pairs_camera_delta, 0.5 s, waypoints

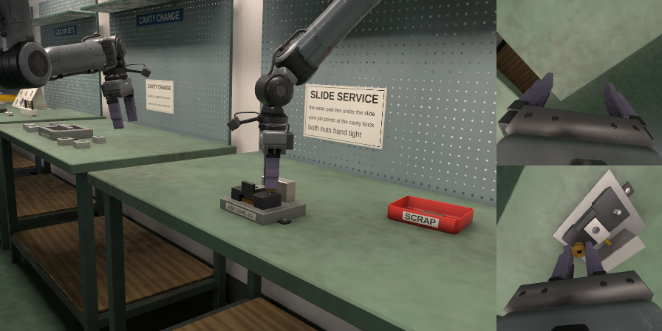R 52 38 1051, -2 98 21, -7 -21 97, 25. L -363 -133 1360, 13 95 28, -14 30 -94, 94. Base. Camera 336, 2 -98 -20

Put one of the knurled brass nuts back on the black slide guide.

R: position x=+0 y=+3 z=+1 rotation rx=-1.1 ry=+45.1 rz=+9.4 grip=-25 | L: position x=+0 y=+0 z=+0 | base forward=+0 left=+0 turn_left=+0.0
